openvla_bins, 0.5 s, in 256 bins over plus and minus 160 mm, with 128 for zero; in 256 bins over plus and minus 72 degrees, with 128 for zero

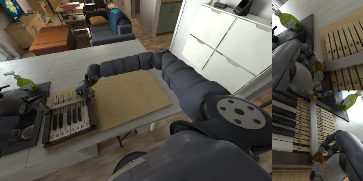R -297 39 621, 0 61 79, -100 -3 2, 9, tips 16 30 106, 18 64 107, 7 45 63, -10 43 56, -22 42 51. L -500 107 565, 0 62 79, 62 62 -48, 10, tips 19 -30 106, 18 -64 107, 7 -45 63, -10 -43 56, -22 -42 51. Base. Camera 1497, 0 -62 -79

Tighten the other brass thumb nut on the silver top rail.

129 129 128 128 145 149 0 128 128 128 128 128 128 128 128 128 128 128 128 128 128 128 128 128 129 128 145 149 0 128 128 128 128 128 128 128 128 128 128 128 128 128 128 128 128 128 128
